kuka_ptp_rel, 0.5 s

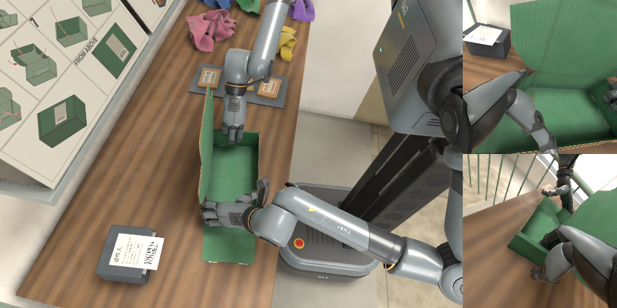R joints 73 51 -99 110 82 -30 -18, 461 -17 55, 2 -8 -100, 1 100 -8, 35, tips 16 21 123, 26 72 125, 6 72 125, -13 41 70. L joints -18 40 -13 120 49 -47 50, 448 211 49, -1 -73 -68, -94 -22 25, 96, tips 17 37 106, 32 -130 106, 6 -131 107, -21 -131 104. Torso joints 697. Base. Camera 425 581 808, 5 -56 -83, -99 -11 2

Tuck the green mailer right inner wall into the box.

R: PTP_REL {A1 -0.23, A2 -0.18, A3 -0.07, A4 -0.41, A5 0.12, A6 0.18, A7 -0.39}
R: GRIP(32.7)
R: SET_index({index_x -0.5, index_y 1.2, index_z 0.1})
R: SET_ring({ring_x -0.1, ring_y -1.1, ring_z -4.8})
L: PTP_REL {A1 -0.06, A2 -0.10, A3 -0.10, A4 0.06, A5 -0.25, A6 0.02, A7 0.08}
